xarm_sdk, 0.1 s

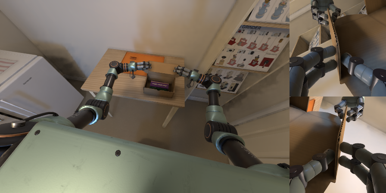R 656 -91 217, 29 96 -2, -46 16 87, 5, tips 0 -13 146, 12 11 147, -12 8 146. L 656 97 217, 30 -95 -3, 46 17 -87, 5, tips 0 13 145, 12 -10 146, -12 -8 145. Base. Head 12 58. Camera 122 14 685, 52 11 -85, 21 -98 0
right.set_servo_cartesian([656.5, -91.3, 216.6, 91.3, 29.3, 163.9])
right.set_gripper_position(32)
right.move_thumb(0.0, -12.6, 145.6)
right.move_index(11.5, 10.6, 146.5)
right.move_middle(-11.5, 8.0, 146.1)
left.set_servo_cartesian([655.7, 97.1, 217.0, -91.9, 29.4, -163.5])
left.set_gripper_position(31)
left.move_thumb(0.0, 12.7, 145.0)
left.move_index(11.5, -10.2, 145.8)
left.move_middle(-11.5, -7.7, 145.1)
base.move(0.0, 0.0, 0.0)
head.move(12.0, 58.0)

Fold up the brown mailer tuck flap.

right.set_servo_cartesian([654.0, -91.7, 226.4, 93.0, 15.9, 165.6])
right.set_gripper_position(220)
right.move_thumb(0.0, -25.4, 145.7)
right.move_index(11.5, 27.4, 146.1)
right.move_middle(-11.5, 24.5, 146.4)
left.set_servo_cartesian([653.3, 97.5, 227.0, -93.4, 15.8, -165.0])
left.set_gripper_position(213)
left.move_thumb(0.0, 25.2, 145.3)
left.move_index(11.5, -27.5, 145.8)
left.move_middle(-11.5, -23.0, 146.1)
base.move(0.0, 0.1, 0.0)
